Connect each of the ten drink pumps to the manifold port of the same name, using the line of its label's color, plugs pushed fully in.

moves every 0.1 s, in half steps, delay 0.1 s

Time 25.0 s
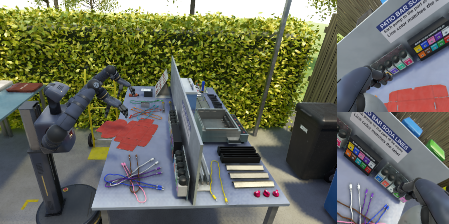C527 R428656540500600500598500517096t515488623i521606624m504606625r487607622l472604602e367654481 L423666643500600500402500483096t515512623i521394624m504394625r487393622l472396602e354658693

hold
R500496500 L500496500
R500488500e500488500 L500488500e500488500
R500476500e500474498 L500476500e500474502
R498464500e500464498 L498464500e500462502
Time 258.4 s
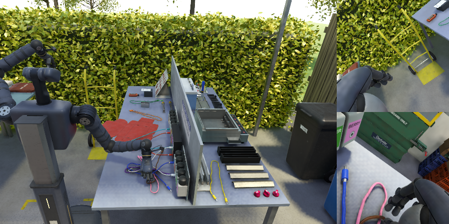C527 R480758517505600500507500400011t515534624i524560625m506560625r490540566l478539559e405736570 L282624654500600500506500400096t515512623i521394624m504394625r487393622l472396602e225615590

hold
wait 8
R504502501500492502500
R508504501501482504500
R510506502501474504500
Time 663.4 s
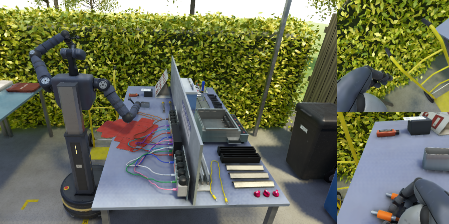C527 R408768771441579516529502596008t516530625i515563625m506543574r490540566l478539560e421726661 L273624787500600500507500400096t515512623i521394624m504394625r487393622l472396602e216616724

Rt499506499i500495500
Rt499506499i500495500
Rt499502499i500499499
R498508498t501514495i502487495m500500498r500501499l501500499
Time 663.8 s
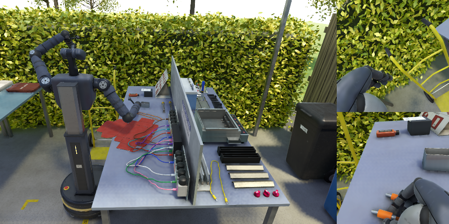C527 R408768772441579516529502596002t516535625i516560626m506543574r490540566l478539560e421726661 L273624787500600500507500400096t515512623i521394624m504394625r487393622l472396602e216616724

Rt503526489i505475488m500500497r500500497l501500497
Rt504534483i507467483
Rm500500497r500500497
Rt503532484m500500497r500500497l501500497
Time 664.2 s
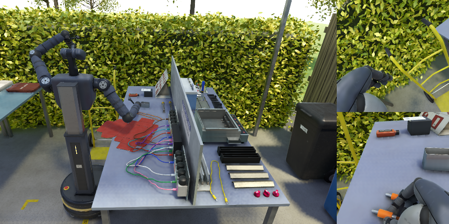C527 R408768772441579516529502596000t516537624i516559625m507544572r490540563l479539557e421726661 L273624787500600500507500400096t515512623i521394624m504394625r487393622l472396602e216616724

Ri506469484m500500497
Rm500500497r500500497
R501502496m500500497r500500497l500500498
R507484493500506500500
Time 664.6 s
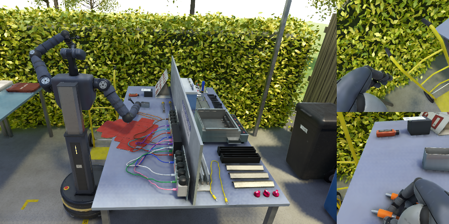C527 R408768771441579516529502596000t516537624i516559625m507544568r490540560l479539555e421726661 L273624787500600500507500400096t515512623i521394624m504394625r487393622l472396602e216616724

R516462491502514498500i506468483m500500497r500501497l500501498
R527448486502522498500t502525489i504474488m500500497l500501498
R536446482502530500500t502517494i503482493r500501498l500501498
R542450483502534500500t501514495i502485494m500501497r500501499
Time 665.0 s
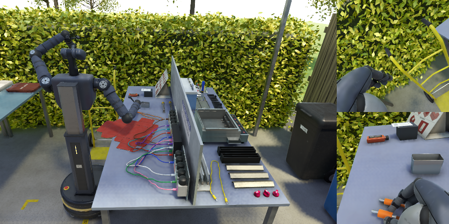C527 R412760769444579525541501591000t516537624i517559625m507544565r490541557l479540552e421725656 L273624788500600500507500400096t515512623i521394624m504394625r487393622l472396602e216616724

R544454483500536500500t502515494i502483493l500501499
R543454485500538500500t502515495i502485494r499502499
R543456485500538500500t502516494i502483494
R544458483500536500500t502520492i502480492l500501500
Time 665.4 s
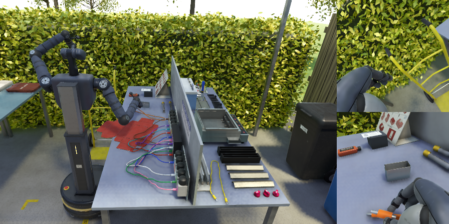C527 R421750767452579538562500578001t516536624i517559625m507545562r490541556l478541551e415726651 L273624788500600500507500400096t515512623i521394624m504394625r487393622l472396602e216616724

R542460483498536500500t502519493i502482493
R544468481498536500500t502515495i503485495r500501500
R548474480500536500500
R553478477500536500500
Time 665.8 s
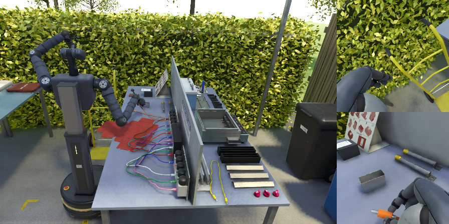C527 R433741763466579551584501555001t516536624i516559625m507545562r490543556l478542551e409730651 L273624787500600500507500400096t515512623i521394624m504394625r487393622l472396602e216616724

R555478475500536500500t502517494i502483493
R551478476500538500500t502515495i502485494
R544480479500538498500
R540482483498536498500t502519493i503483493m500500501
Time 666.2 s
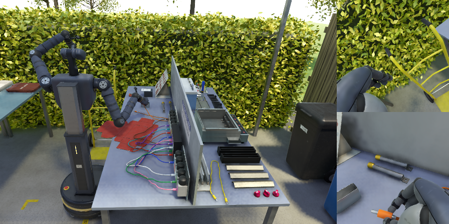C527 R445736758482579559596501529001t516536624i516559625m507545562r490543556l478542551e404733653 L273624787500600500507500400096t515512623i521394624m504394625r487393622l472396602e216616724

R537484484498536500500t502518494i502484494
R537484484500536500500t502516495i502486495
R536486482500538500500
R533492475500538500500e492508525
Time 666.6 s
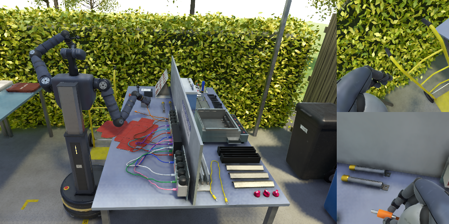C527 R455732754499579562600500501001t516536624i516559625m507545563r490543556l478542551e401736660 L273624788500600500507500400096t515512623i521394624m504394625r487393622l472396602e216616724

R531500471500536500500t502517494i502484494
R532502467498536500500t502515494i501485494
R530502467498538500500
R532502467500538500500t502517494i502484494
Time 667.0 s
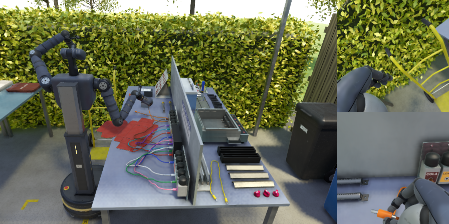C527 R463732747517579559596500472001t516536624i516559625m507545563r490543556l478542551e398738665 L273624787500600500507500400096t515512623i521394624m504394625r487393622l472396602e216616724

R534504467500536500500t503520492i504481492
R537504464500530500500t502515495i503486495
R537502464500522500500e506498501
R523500476500512500500i500485494
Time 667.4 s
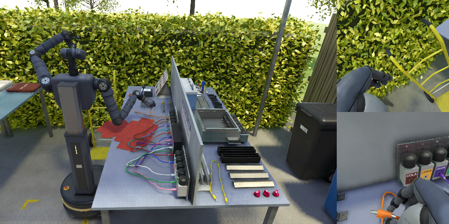C527 R471733739530579554586501450001t517536624i518559625m507545563r490543556l478542551e396740670 L273624788500600500507500400096t515512623i521394624m504394625r487393622l472396602e216616724

R508500491
R500500500498502500500
hold
hold
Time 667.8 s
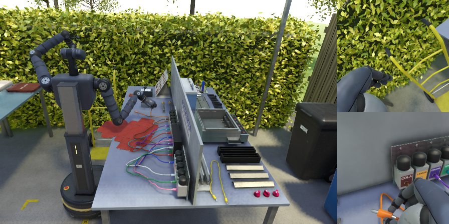C527 R473733737533579552584501446001t516536624i516559625m507545563r490543556l478542551e397739670 L273624787500600500507500400096t515512623i521394624m504394625r487393622l472396602e216616724

hold
B499500500
B491500500
B477500500
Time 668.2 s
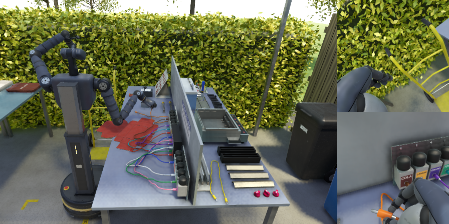C527 R473733737533579552584500446001t516536624i516559625m507545563r490543556l478542551e397739670 L273624787500600500507500400096t515512623i521394624m504394625r487393622l472396602e216616724

B462500500
B451500500
B445500500
B444500500
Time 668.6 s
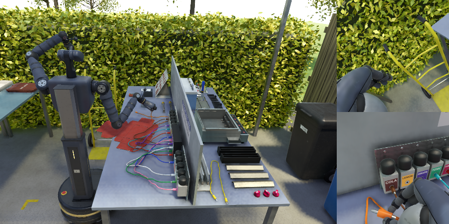C527 R474733719533579552584500446001t516536624i516559625m507545563r490543556l478542551e398739655 L274624769500600500507500400096t515512623i521394624m504394625r487393622l472396602e217616709

B448500500
B456500500
B468500500
B483500500
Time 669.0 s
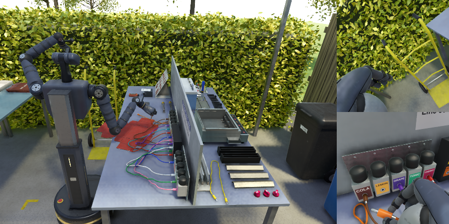C527 R476733697533579552584501446001t517536624i516559625m507545563r490543556l478542551e399739632 L276624747500600500507500400096t515512623i521394624m504394625r487393622l472396602e218616686

hold
hold
hold
hold
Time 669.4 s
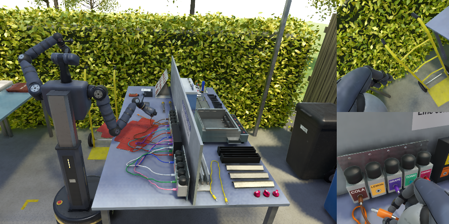C527 R476733696533579552584500446001t517536624i516559625m507545563r490543556l478542551e400739628 L276624746500600500507500400096t515512623i521394624m504394625r487393622l472396602e219616682

hold
hold
hold
hold
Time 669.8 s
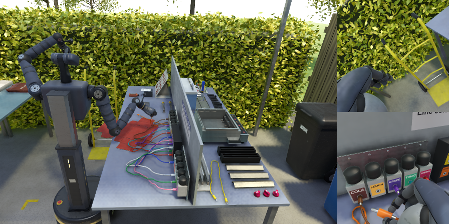C527 R476733695533579552584501446001t517536624i516559625m507545563r490543556l478542551e400739628 L276624745500600500507500400096t515512623i521394624m504394625r487393622l472396602e219616682

hold
hold
R501498470503508496500
R502498441505518495500e485500461
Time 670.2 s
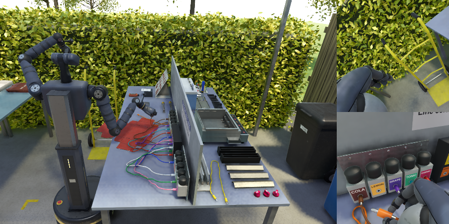C527 R476733694533579552584500445001t517536624i516559625m507545563r490543556l478542551e400739628 L276624745500600500507500400096t515512623i521394624m504394625r487393622l472396602e219616682

R503498427505526497500e493494448
R506496420502530498500e488496461
R506496418500532500500e481500480 L500500500
R506496420500534500500e482502489
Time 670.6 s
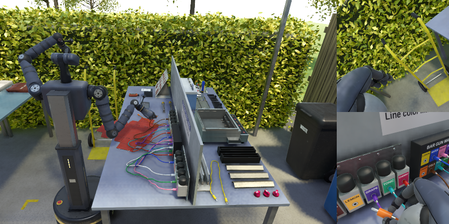C527 R477732677545576546571500430001t517536624i516559625m507545563r490543556l478542551e396739619 L276624745500600500507500400096t515512623i521394624m504394625r487393622l472396602e219616682

R507502422500532500500t500519493i503482493e482502489
R511510423500530500500t499515495i502486495e482502489
R513518423498528500500e482500487
R517524424498526500500e483498483
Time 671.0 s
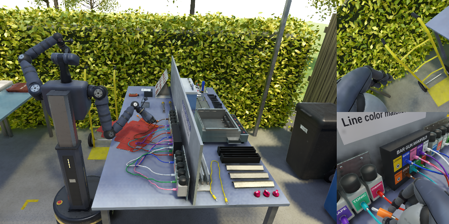C527 R480733660555576534552500415001t517536624i516559625m507545563r490543556l478542551e392739617 L276624745500600500507500400096t515512623i521394624m504394625r487393622l472396602e219616682

R519528424500524500500i503485494e483498481
R519528426500520500500e483498481
R517526426500520500500e485496483
R519528428500520500500e490496488
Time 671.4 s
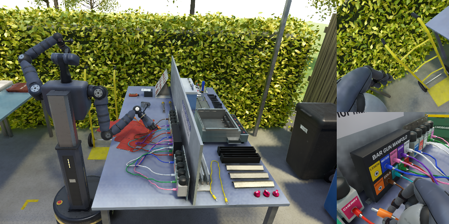C527 R484739642560576524537500407001t517536624i516559625m507545563r490543556l478542551e388739612 L276624745500600500507500400096t515512623i521394624m504394625r487393622l472396602e219616682

R527538438498526500500e504500503
R535548449498532500500e519504522
R541554461499532504500t499517494i502484494e531504532
R546554467499530506500e543500534
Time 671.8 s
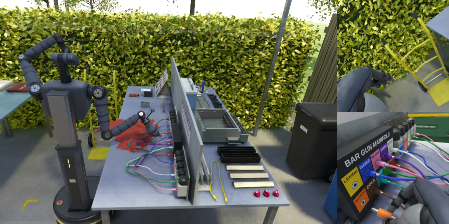C527 R491749629563577511516500401001t517535624i517558625m507545563r490543556l478542551e388739613 L276624745500600500507500400096t515512623i521394624m504394625r487393622l472396602e219616682

R549538478499522506500t500521492i503481492
R544520489499510504500t500524490i504477490
R527508497500504502500t501527488i505474487
Rt501529486i505471485
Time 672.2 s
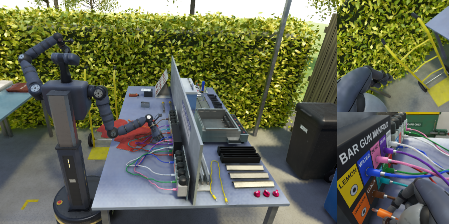C527 R501756625561579502503500400000t517536624i517558625m507545563r490543556l478542551e398738619 L276624745500600500507500400096t515512623i521394624m504394625r487393622l472396602e219616682

R500498500t502532484i505468482
Ri506469483
Rt500525489i504475488m500500499
Rt499517494i503483493r500501499l500500499
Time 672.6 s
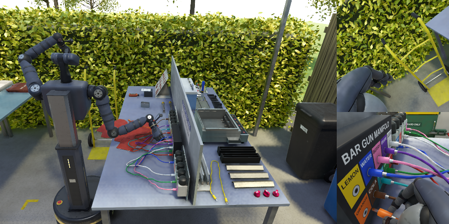C527 R502756625561579502503500400000t517537624i516558625m507545563r490543556l478542551e399738620 L276624745500600500507500400096t515512623i521394624m504394625r487393622l472396602e219616682

R500500500500498500500t498513495i502485494
R502502500500492500500r500500499
R506502503500486500500t499515495
R508502503500484500500t499517494i503484494r500499500l501500501
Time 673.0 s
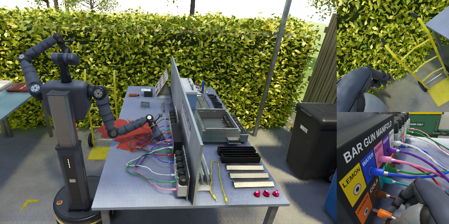C527 R502756625561579504507500400001t517536624i516558625m507545562r490544555l478542550e399738619 L276624745500600500507500400096t515512623i521394624m504394625r487393622l472396602e219616682

R508502503500484500500t499515495i503486495
R506502501500490500500t499519493i503483493m500500501
Rt500522491i504479491
Rt500525489i504476488
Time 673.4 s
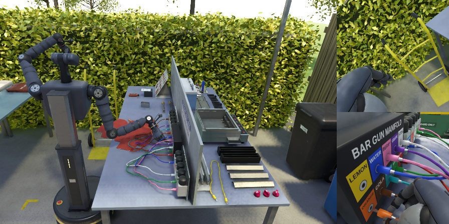C527 R503757626560579510516500401001t517536624i516558625m507545562r490543555l478542551e398738616 L276624745500600500507500400096t515512623i521394624m504394625r487393622l472396602e219616682

Rt501528487i506473486
Rt501532484i506469483
R502498500500500502500
R506498501499498504500
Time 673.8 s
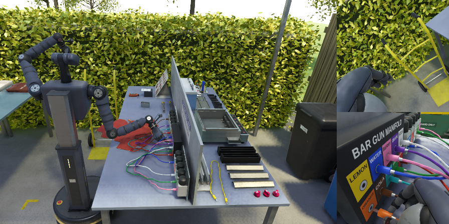C527 R503757626560579510516500401000t517537624i516558625m507545563r490543555l478542551e398738616 L276624745500600500507500400096t515512623i521394624m504394625r487393622l472396602e219616682

R510498500t500529487i505472486
R510500500500500502500t501532484i506469483
R510500502
R510500502
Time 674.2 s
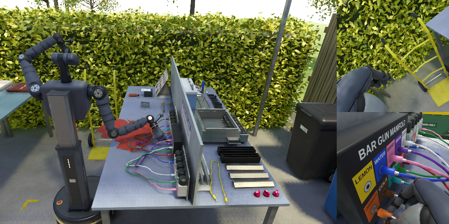C527 R505757626558581509516500401000t517537624i516558625m507545563r490543555l478542551e400737616 L276624745500600500507500400096t515512623i521394624m504394625r487393622l472396602e219616682

hold
hold
hold
R506500501
R508500499
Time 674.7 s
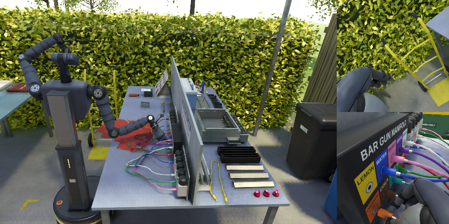C527 R506756626558581509516500401000t517537624i516558625m507545563r490543555l478542551e401737617 L276624745500600500507500400096t515512623i521394624m504394625r487393622l472396602e219616682

R512500500
R516500501e513494496
Re511496496
R508500501
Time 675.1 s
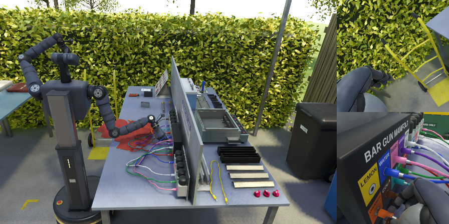C527 R507756626558581509516500401000t516537624i516558625m507545563r490543555l478542551e402736617 L276624745500600500507500400096t515512623i521394624m504394625r487393622l472396602e219616682

hold
hold
R506504503500508498500t501517494i503483493
R501506504500516498500t501500500i500499500
R499506504500518500500t500499500i500501500
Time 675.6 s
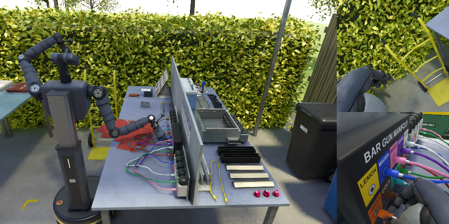C527 R507756626559581508513500401000t516537624i516558625m507545563r490543555l478542551e403737618 L275624745500600500507500400096t515512623i521394624m504394625r487393622l472396602e219616682

R497506504500516500500t500499500i500501500
R498506502500510500500
hold
hold
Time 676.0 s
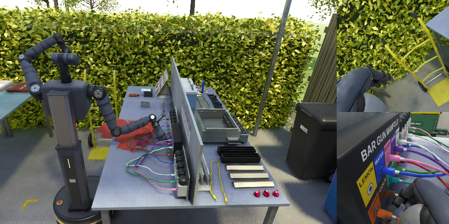C527 R507757626560580502503500400003t516535624i516561625m507545563r490543555l478542551e404737622 L276624745500600500507500400096t515512623i521394624m504394625r487393622l472396602e219616682

Rt499500499
Rt499505499i501496499m499499511r500497510l501497509
Rt500518494i502483494m499499509r500498508l501497507
Rt502529487i505472487m500499504r500499504l500499503
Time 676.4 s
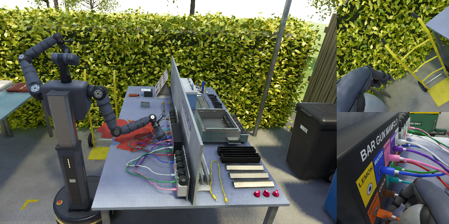C527 R507757626560580501502500400003t517535624i516561625m507544565r490542557l479541552e404737622 L276624745500600500507500400096t515512623i521394624m504394625r487393622l472396602e219616682

Rt503533484i506469484m500500497r500501497l500500498
Rr500500497
Rm500500497r500500497l501501498
Rm500500497r500501497l501501498
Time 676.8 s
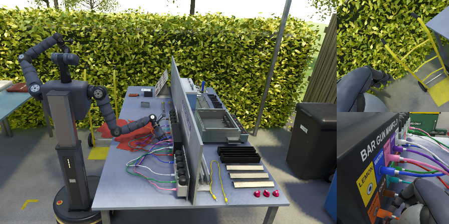C527 R507757626560580501502500400000t517537624i516559625m506544568r490541560l479539555e404737622 L276624745500600500507500400096t515512623i521394624m504394625r487393622l472396602e219616682

R504500501500494502500m500500497l501501498
R508500501500490502500m500500497r500501498l500500498
R513500504500500500500
R519500509500514498500
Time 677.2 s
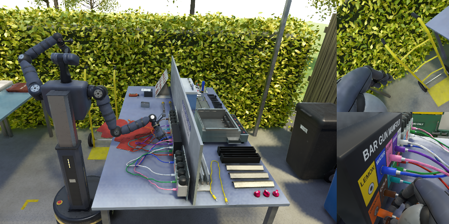C527 R507757626559581503505500400000t516537624i516559625m506544565r490542558l479541553e404737621 L276624745500600500507500400096t515512623i521394624m504394625r487393622l472396602e219616682

R526500515500518498500m500501499r499501499l500501499
R530502515500516498500
R532502516500508498500
R534502514
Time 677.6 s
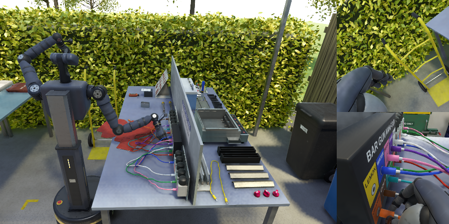C527 R508757627559581496494500400000t513540623i515561625m506544563r490542557l478541552e409736627 L275624745501600500507500400096t515512623i521394624m504394625r487393622l472396602e219616682

hold
Rt508526487
R523508510
hold
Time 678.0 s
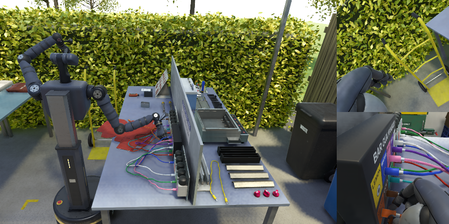C527 R510756628558581494491500400000t511543621i515563626m506545563r490543556l478541551e411735629 L275624745501600500507500400096t515512623i521394624m504394625r487393622l472396602e219616682

hold
R523508510500498498500
R525508510
hold
